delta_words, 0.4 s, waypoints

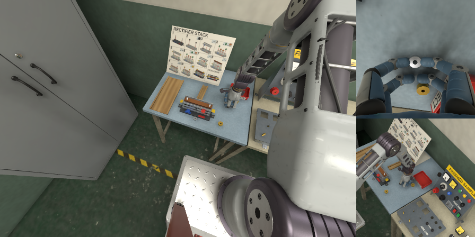R 339 685 490, 0 100 0, 11 0 99, 18, tips 18 -17 130, 18 17 129, -18 10 126, -18 -10 126. Camera 1502, 0 88 48, 100 0 0

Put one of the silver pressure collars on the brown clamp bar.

R left 4 up 11 near 2 close 16t500507497i500490496m500496500r500504500
